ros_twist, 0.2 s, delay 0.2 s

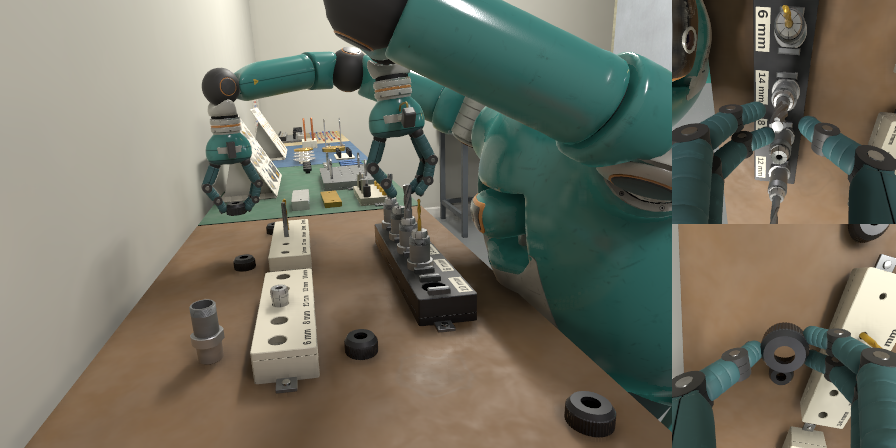R 593 -281 967, 1 -1 -100, -96 -28 -1, 33, tips 0 -26 145, 12 24 146, -12 24 146. L 280 -85 1013, -7 4 -100, 100 2 -7, 24, tips 0 21 145, 12 -24 147, -12 -15 145. Base. Camera 445 675 1175, -6 -96 -27, -99 8 -7

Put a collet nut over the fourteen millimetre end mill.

right_twist: {linear: {x: -0.151, y: 0.099, z: 0.068}, angular: {x: -0.01, y: 0.00, z: 1.81}}
right_gripper: {position: 0.019}
right_thumb: {thumb_x: 0.000, thumb_y: 0.000, thumb_z: 0.000}
right_index: {index_x: 0.000, index_y: 0.000, index_z: 0.000}
right_middle: {middle_x: 0.000, middle_y: 0.000, middle_z: 0.000}
left_twist: {linear: {x: 0.168, y: 0.124, z: -0.009}, angular: {x: -0.03, y: -0.04, z: -0.24}}
left_gripper: {position: 0.041}
left_thumb: {thumb_x: 0.000, thumb_y: 0.000, thumb_z: 0.000}
left_index: {index_x: 0.000, index_y: 0.000, index_z: 0.000}
left_middle: {middle_x: 0.000, middle_y: 0.000, middle_z: 0.000}
cmd_vel: {linear: {x: 0.000, y: 0.000}, angular: {z: 0.00}}
